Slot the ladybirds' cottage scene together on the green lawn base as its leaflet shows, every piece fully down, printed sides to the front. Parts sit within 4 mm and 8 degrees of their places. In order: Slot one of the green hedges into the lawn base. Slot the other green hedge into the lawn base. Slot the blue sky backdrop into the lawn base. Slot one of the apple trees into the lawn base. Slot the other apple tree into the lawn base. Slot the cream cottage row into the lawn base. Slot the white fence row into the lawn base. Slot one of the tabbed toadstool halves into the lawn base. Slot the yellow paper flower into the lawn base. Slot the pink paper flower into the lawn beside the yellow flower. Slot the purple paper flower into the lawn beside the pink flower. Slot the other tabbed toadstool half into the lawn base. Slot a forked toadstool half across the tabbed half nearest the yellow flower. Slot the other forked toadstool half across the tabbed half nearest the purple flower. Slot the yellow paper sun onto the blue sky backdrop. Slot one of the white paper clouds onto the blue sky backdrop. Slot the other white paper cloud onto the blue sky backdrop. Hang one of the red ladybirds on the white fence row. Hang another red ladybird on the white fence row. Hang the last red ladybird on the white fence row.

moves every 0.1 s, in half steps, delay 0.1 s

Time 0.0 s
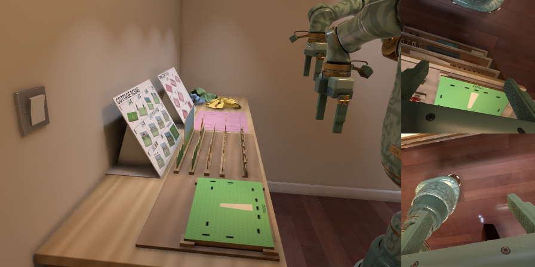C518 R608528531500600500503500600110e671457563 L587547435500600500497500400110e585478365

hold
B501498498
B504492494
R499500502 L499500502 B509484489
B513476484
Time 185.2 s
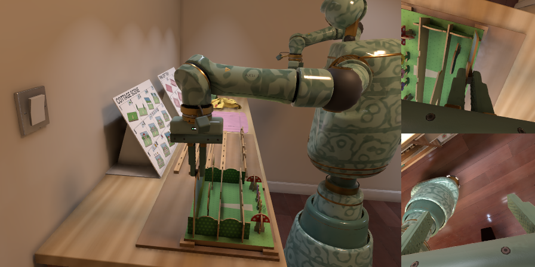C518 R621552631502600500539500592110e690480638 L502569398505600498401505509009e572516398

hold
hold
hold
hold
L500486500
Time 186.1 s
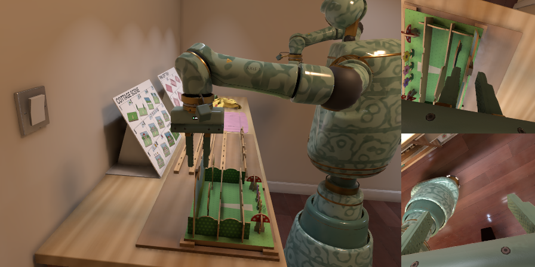C518 R621552631502600500539500592110e690480638 L503562399505600498401505509023e571516399

L517464562
L524482582
L528496597
L530508602
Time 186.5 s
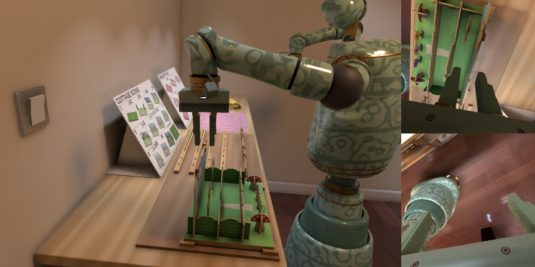C518 R621552631502600500539500592110e690480638 L507555414505600498401505509023e572515398

L529514604502500501500
L529518604
L528518601
L528518601e476484516
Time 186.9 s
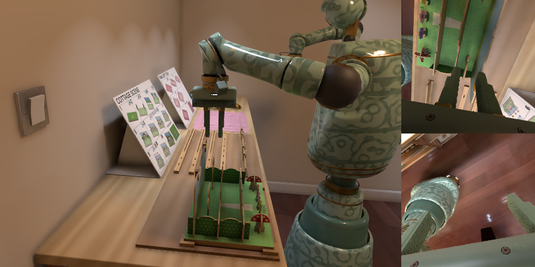C518 R621552631502600500539500592110e690480638 L513558436504600498400504509023e571515399

Re500496500 L530520602e472478520
L532520603
L529518604502500501500
L529518604
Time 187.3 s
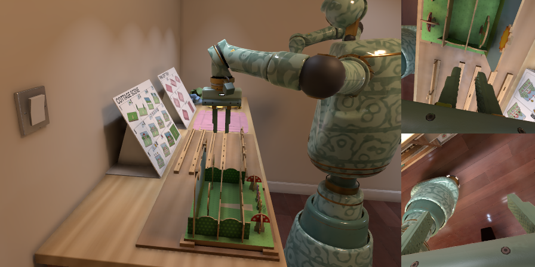C518 R621552631502600500539500592110e690479638 L519562459504600498400504509023e564511404

L531520605
L530520602e450474557
L529518604502502501500
L530516602
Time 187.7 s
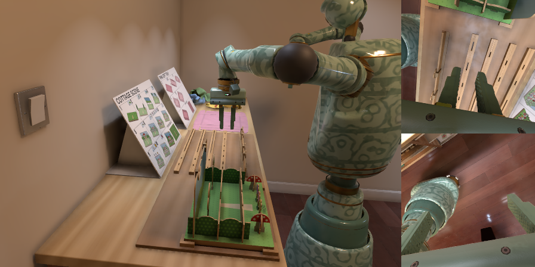C518 R621553631502600500539500592110e690480638 L526566481503600498400503509023e553506414

L532520603
L530520602
L529518604504500502500
L531518605
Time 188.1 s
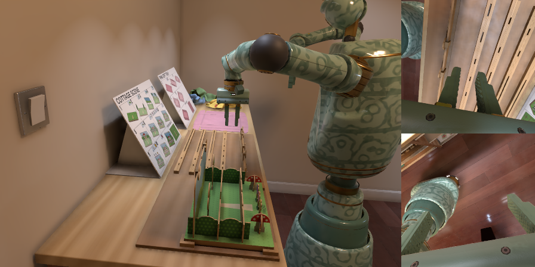C518 R621552631502600500539500592110e690480637 L532570503502600498401503510023e542502432

L532520603
L530520602502500501500
L531518605
L532518603
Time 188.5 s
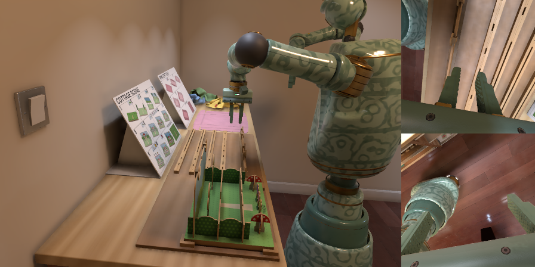C518 R621552631502600500539500592110e690480637 L538574526501600498400501510023e535501454

L532520603
L530520602
L530520602504500502500
L533524601
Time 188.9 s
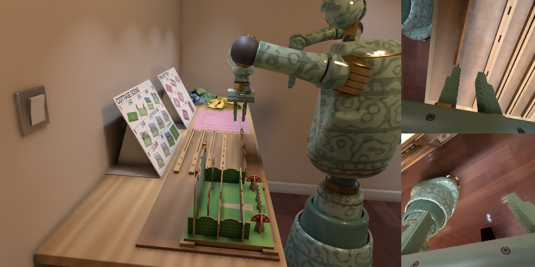C518 R621552631502600500539500592110e690480637 L545579548501600498400501510023e535503478

L531526596
L527530585
L521532568e526524566
L513530540
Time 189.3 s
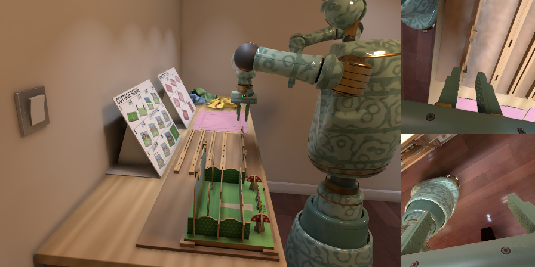C518 R621553631502600500539500592110e690480637 L551585568501600498400501510023e540509498

L507524520
L503514508
hold
hold
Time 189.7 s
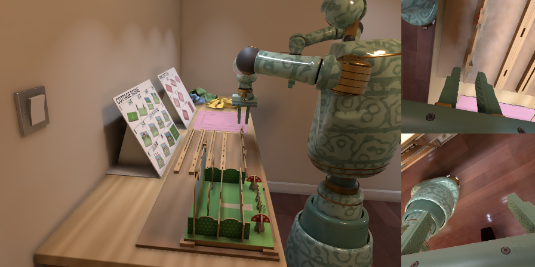C518 R621553631502600499539500592110e690480638 L552589572501600499400501510023e542512504

L500500500
hold
L498508499
L498516499
L500526500
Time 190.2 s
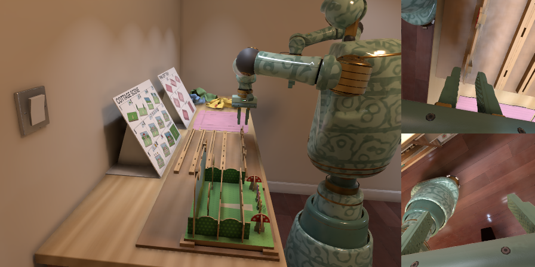C518 R621552631502600499539500592110e690480638 L551590572501600499400501510023e542513504

L501532498
L501528498
L501518498
L500508500
